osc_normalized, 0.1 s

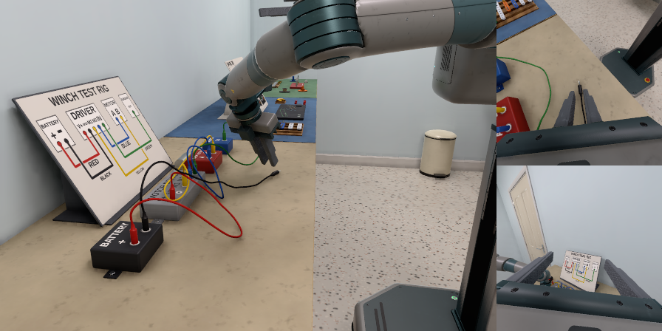R 591 -117 1267, 74 66 -7, 63 -73 -25, 128. L 566 109 853, -22 -50 -83, -91 41 0, 21. Camera 410 1128 1187, 20 -93 -32, -98 -21 0

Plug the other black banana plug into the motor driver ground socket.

[0.000, 0.000, 0.000, 0.000, 0.000, 0.000, -1.00, -0.007, -0.005, -0.012, 0.003, -0.012, 0.013, 0.68]
